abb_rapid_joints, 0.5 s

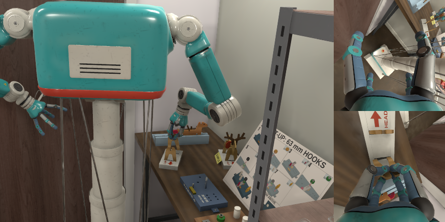R joints -14 30 -19 114 35 -81 -7, 249 -274 883, 5 24 -97, 86 48 16, 4, tips 0 -8 122, 9 0 122, 0 9 123, -9 0 122. L joints -9 65 -39 114 -91 30 -63, 253 267 944, 23 -68 -70, 25 -66 71, 126, tips 0 73 123, 73 0 123, 0 -73 123, -73 0 123. Torso joints 674. Base. Camera -1166 -149 1519, 94 -6 -34, -5 -100 4
T_ROB_R: MoveAbsJ [-13.6,30.2,-19.2,113.6,35.2,-81.4,-7.4], vmax, fine, tool0;
T_ROB_R: g_MoveTo 4.2;
T_ROB_R: Set_thumb [0.0,-8.2,121.7];
T_ROB_R: Set_index [9.4,0.0,122.2];
T_ROB_R: Set_middle [0.0,9.3,123.0];
T_ROB_R: Set_ring [-9.3,0.0,122.0];
T_ROB_L: MoveAbsJ [-9.0,65.1,-39.0,114.3,-91.3,30.3,-63.1], vmax, fine, tool0;
T_ROB_L: g_MoveTo 126.1;
T_ROB_L: Set_thumb [0.0,72.7,123.1];
T_ROB_L: Set_index [72.8,0.0,123.1];
T_ROB_L: Set_middle [0.0,-72.8,123.1];
T_ROB_L: Set_ring [-72.8,0.0,123.1];
Set_torso [673.5];
Set_base [0.0,0.0,0.0];

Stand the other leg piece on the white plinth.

T_ROB_R: MoveAbsJ [-15.0,30.4,-19.2,112.5,35.1,-76.4,-10.2], vmax, fine, tool0;
T_ROB_R: g_MoveTo 0.0;
T_ROB_R: Set_thumb [0.0,19.8,98.7];
T_ROB_R: Set_index [-28.6,1.0,82.2];
T_ROB_R: Set_middle [0.0,-31.7,78.0];
T_ROB_R: Set_ring [28.6,1.0,83.0];
